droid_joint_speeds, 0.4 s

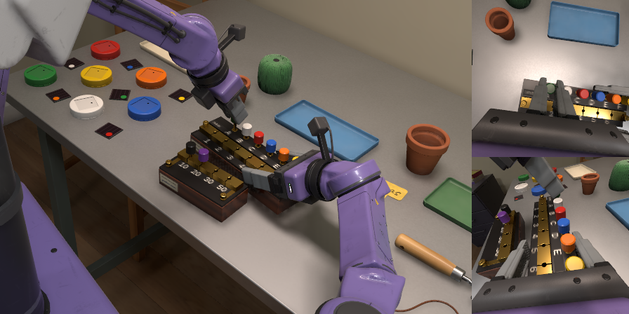R joints 80 -14 88 31 136 58 -96, 573 258 45, -8 92 -40, 100 9 0, 75. L joints 156 27 -2 103 -35 -28 -153, 588 373 91, 50 4 -86, 8 -100 0, 16. Torso joints 607. Camera -14 -358 732, 50 60 -62, 79 -61 5

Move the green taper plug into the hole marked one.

[0.00, 0.00, 0.00, 0.01, 0.00, 0.00, 0.00, 0.31, 0.14, 0.03, -0.05, 0.09, 0.00, -0.04, -0.01, 1.00, 0.000]
